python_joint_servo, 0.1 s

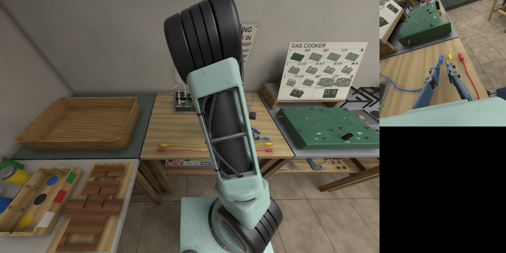R joints -39 31 -40 132 -60 42 -36, 381 -212 49, 1 -82 -57, -100 -1 -1, 21. Torso joints 293. Base. Camera -3 134 565, 65 0 -76, -1 -100 0
arm.servo_j([-0.673, 0.547, -0.701, 2.312, -1.039, 0.738, -0.621])
arm.gripper.move(0.021)
torso.move(0.293)
base.move(0.000, 0.000, 0.000)

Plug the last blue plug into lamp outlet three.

arm.servo_j([-0.619, 0.578, -0.688, 2.261, -0.985, 0.752, -0.660])
